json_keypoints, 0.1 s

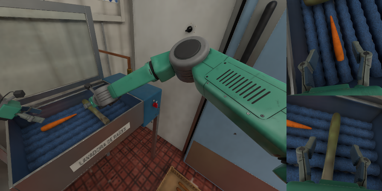R 693 63 893, 72 37 -59, 46 -89 0, 75. L 671 308 893, 26 -56 -79, -91 -42 0, 75. Base. Head -21 32. Camera 128 -29 1262, 79 -30 -54, -35 -94 0
{"right": {"points": [607.3, 18.3, 963.1, 671.3, 105.6, 892.6, 715.4, 21.0, 892.5]}, "left": {"points": [639.9, 375.7, 987.0, 628.3, 288.5, 892.5, 714.5, 328.4, 892.9]}, "base": [0.0, 0.0, 0.000], "head": [-0.361, 0.566]}

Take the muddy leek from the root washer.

{"right": {"points": [611.2, 20.7, 956.6, 675.2, 108.0, 886.1, 719.3, 23.3, 886.0]}, "left": {"points": [643.4, 371.7, 980.4, 630.9, 284.7, 885.9, 717.1, 324.6, 885.6]}, "base": [0.0, -0.1, 0.000]}
